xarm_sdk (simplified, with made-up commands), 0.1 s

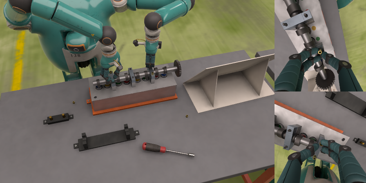R 377 75 177, 1 0 -100, 29 -96 0, 4, tips 0 -12 145, 12 9 145, -12 10 146. L 358 272 174, 0 0 -100, -84 54 0, 3, tips 0 11 146, 12 -12 147, -12 -5 145. Base. Camera 1097 -94 991, -58 23 -78, 38 92 -1
right.set_servo_cartesian([376.8, 74.7, 176.6, 179.9, -0.5, 17.0])
right.set_gripper_position(30)
right.move_thumb(0.0, -11.8, 145.1)
right.move_index(11.5, 9.0, 145.1)
right.move_middle(-11.5, 10.4, 145.9)
left.set_servo_cartesian([358.4, 272.4, 173.9, 179.9, -0.3, -122.4])
left.set_gripper_position(18)
left.move_thumb(0.0, 10.9, 146.0)
left.move_index(11.5, -12.4, 147.3)
left.move_middle(-11.5, -5.3, 145.0)
base.move(0.0, 0.0, 0.0)

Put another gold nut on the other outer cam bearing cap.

right.set_servo_cartesian([377.3, 70.2, 175.6, 179.9, -0.5, 46.0])
right.set_gripper_position(94)
right.move_thumb(0.0, -15.5, 145.3)
right.move_index(11.5, 16.2, 147.1)
right.move_middle(-11.5, 14.1, 146.2)
left.set_servo_cartesian([355.1, 273.9, 174.9, 179.5, 0.0, -93.9])
left.set_gripper_position(83)
left.move_thumb(0.0, 15.9, 146.0)
left.move_index(11.5, -17.4, 147.3)
left.move_middle(-11.5, -12.3, 146.0)
base.move(-0.1, 0.0, 0.0)
